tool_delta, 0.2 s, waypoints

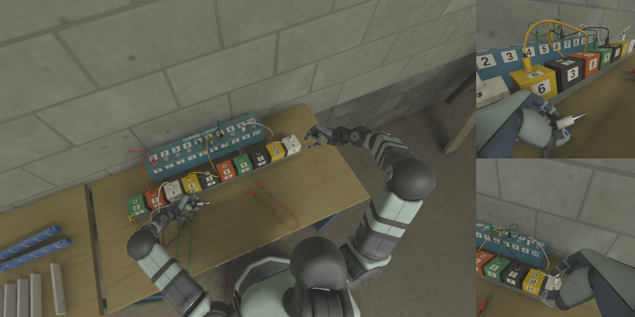R 218 840 500, -56 82 -14, -23 1 97, 15, tips 13 20 104, 12 59 106, 6 36 62, -8 34 55. L -254 1104 345, 67 74 7, 10 1 -100, 11, tips 14 -23 104, 13 -58 105, 6 -36 61, -9 -34 54. Base. Camera 1915, -6 89 46, 100 6 0

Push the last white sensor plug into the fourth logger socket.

R501500500500499500501t500499500i500500500m500500500r500500500 L499500501501500498503t499503500i500502501m500500500r500500501 B500500500
